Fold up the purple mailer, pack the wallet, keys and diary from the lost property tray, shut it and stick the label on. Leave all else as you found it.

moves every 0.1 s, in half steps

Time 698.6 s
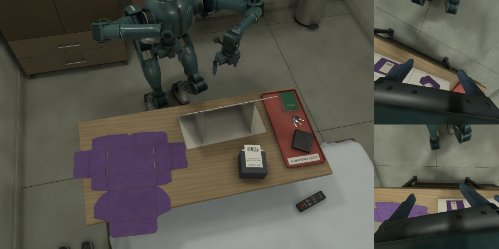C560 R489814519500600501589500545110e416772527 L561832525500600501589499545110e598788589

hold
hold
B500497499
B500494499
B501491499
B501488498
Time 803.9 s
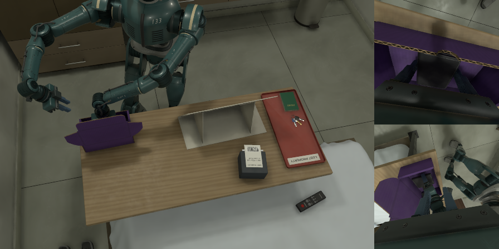C560 R379820458548587516478494597031e350777524 L417869451505598479598500522087e482789480

hold
hold
hold
hold
hold
L500492500
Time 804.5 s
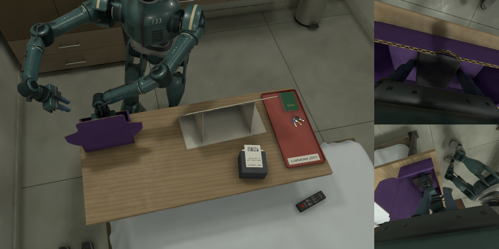C560 R379820458548587516478494597031e350777524 L417869451504598480598501522105e483789480

L499452506
L498406511
L498386514
Re499500498 L505392516e516430491
L547424525504500499500e555436476
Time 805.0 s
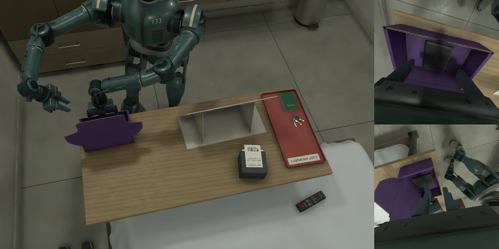C560 R379820458548586516478494597031e350777524 L417846454504598480598501522105e487776477

L594458531e595454463
L617472534506500501500e619464465
L622476541508502501500e622472475
L622476541508502501500e623476487
L622476541507502500500e622478498
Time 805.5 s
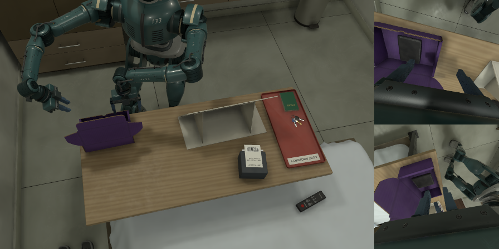C560 R379820458548586516478494597031e350776524 L446836465502599485598501521105e518765470

L623476539507502500500e620482509
L625476538507500500500e626488520
L624478537509500498500e629494530
L625480535509500498500e627496544
L627484531507500500500e632502560
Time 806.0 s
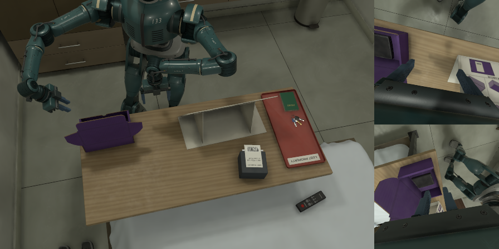C560 R379820458548586516478494597031e350776524 L480829476501600491598501520105e553762477

L629486530
L629488527504500499500
L631490526506500498500
L632492525509500498500
L631494523509500498500
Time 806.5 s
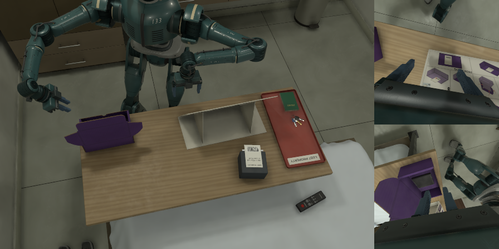C560 R379820458548586516478494597031e350776524 L515825484500600495598501520105e587770506

L634494524
L634494524503500500500
L632496525504500499500e529568647
L632500528e509558634
L629504527502500499500e498526630
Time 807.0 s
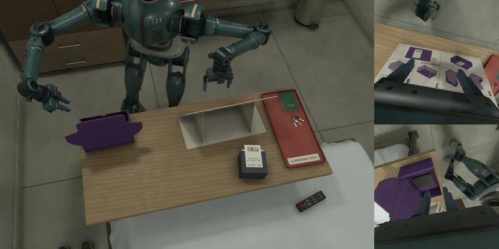C560 R379820458548586516478494597031e350776524 L550824491499600498598501520105e599787547

L632506528e492488624
L633508529498500497500e483468616
L632510528494500495500
L633512529494500495500
L633516532495500496500e476508561
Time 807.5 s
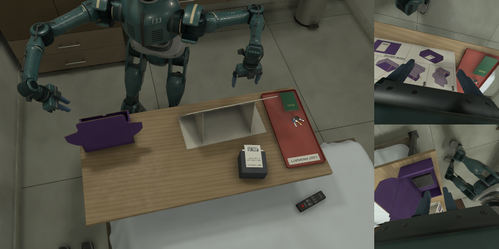C560 R379820458548586516478494597031e350776524 L585826499500600495598501520105e593784575

L631516530493500498500e480512546
L629516530493498498500e486508528
L629518530495498496500e492504516
L626520530495500496492e498502504
L617528524492502496500e502508493
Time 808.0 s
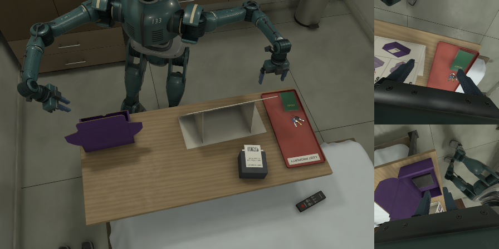C560 R379820458548586516478494597031e350776524 L620830507501599488598501520103e590786582

L609536517492502496500
L598548510495506496500
L589558505495510496500
L582566498492510496500
L572566495492508496500
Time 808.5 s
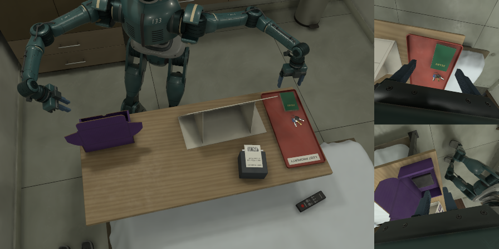C560 R379820458548586516478494597031e350776524 L645844510501598481599501513097e593790574

L546544498496506495500
L518516501
hold
hold
hold
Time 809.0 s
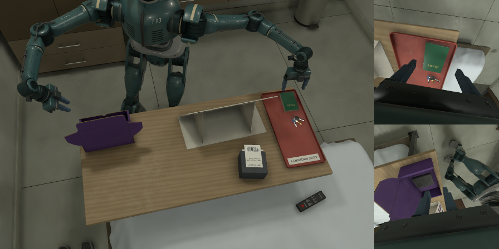C560 R379820458548587516478494597031e350776524 L651850510502598479599500510097e594791570

hold
hold
L503500500
hold
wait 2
L495536486500500500493
